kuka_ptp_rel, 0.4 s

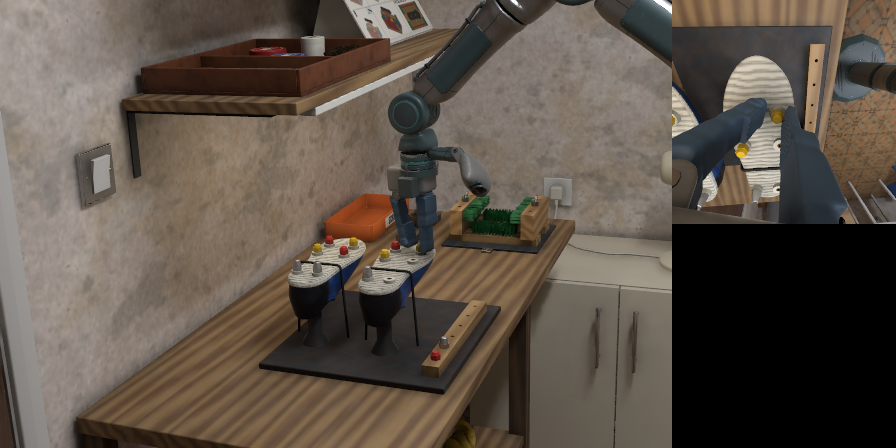R joints 19 47 88 1 48 -78, 604 -194 989, -5 4 -100, -84 53 6, 23. Torso joints 303. Camera 476 1542 1557, 16 -94 -29, -99 -15 -5

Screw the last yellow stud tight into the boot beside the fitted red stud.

PTP_REL {A1 -0.13, A2 0.21, A3 -0.25, A4 -0.26, A5 0.16, A6 0.91}
GRIP(8.2)
